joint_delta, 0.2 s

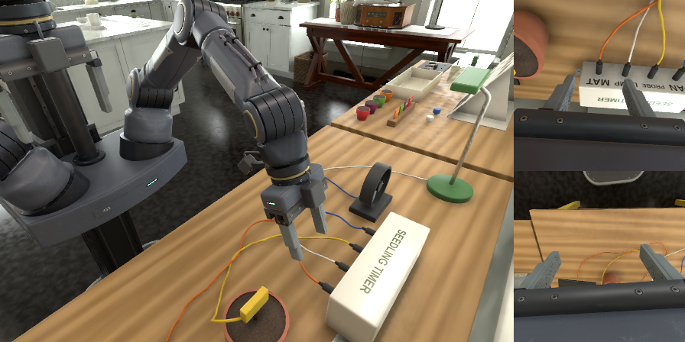R joints -18 6 16 92 -18 93 34, 354 -131 349, 0 0 -100, 0 100 0, 110. L joints -18 59 2 54 -30 56 25, 685 41 138, 35 -3 -94, 8 100 0, 66. Torso joints 524. Base. Camera 833 -281 529, -51 64 -58, 80 60 -3

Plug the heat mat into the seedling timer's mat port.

R500501500498500501500500 L492471499529501507507500 B500500500
